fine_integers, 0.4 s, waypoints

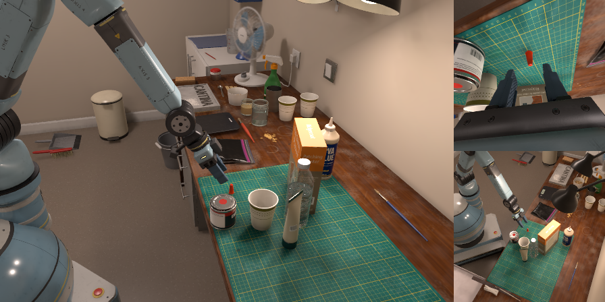R 498 -563 81, 28 -41 -87, 82 57 0, 45. Camera -202 -989 678, 73 43 -53, 50 -86 0
49843,-56313,8082,12337,23591,-3320,4508

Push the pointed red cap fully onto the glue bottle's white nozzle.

51796,-58647,4582,12331,23596,-3305,3208
